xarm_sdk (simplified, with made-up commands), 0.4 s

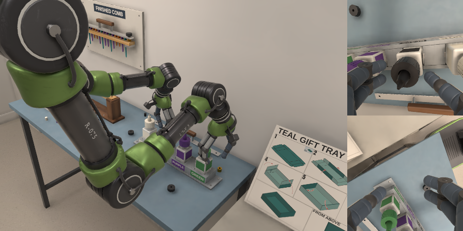R 573 -249 213, -10 3 -99, -92 38 10, 53, tips 0 -36 145, 12 34 147, -12 35 147. L 665 57 148, -5 -22 -97, 23 95 -23, 54, tips 0 36 145, 12 -35 147, -12 -35 147. Base. Camera -93 -639 804, 65 56 -50, 66 -75 3
right.set_servo_cartesian([573.1, -249.1, 213.2, 174.0, -0.5, -112.7])
right.set_gripper_position(359)
right.move_thumb(0.0, -35.9, 145.4)
right.move_index(11.5, 34.4, 146.7)
right.move_middle(-11.5, 34.6, 146.6)
left.set_servo_cartesian([664.7, 56.7, 148.4, -166.7, 0.1, 166.3])
left.set_gripper_position(363)
left.move_thumb(0.0, 36.3, 145.5)
left.move_index(11.5, -34.7, 146.8)
left.move_middle(-11.5, -34.8, 146.9)
base.move(0.0, 0.0, 0.0)

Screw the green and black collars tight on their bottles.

right.set_servo_cartesian([648.5, -169.2, 188.4, 170.9, -0.1, -95.8])
right.set_gripper_position(364)
right.move_thumb(0.0, -36.2, 145.4)
right.move_index(11.5, 34.8, 146.8)
right.move_middle(-11.5, 35.0, 146.6)
left.set_servo_cartesian([665.4, 53.2, 135.2, -165.9, -0.1, 211.3])
left.set_gripper_position(367)
left.move_thumb(0.0, 36.5, 145.5)
left.move_index(11.5, -35.5, 146.8)
left.move_middle(-11.5, -34.4, 147.0)
base.move(0.0, -0.1, 0.0)
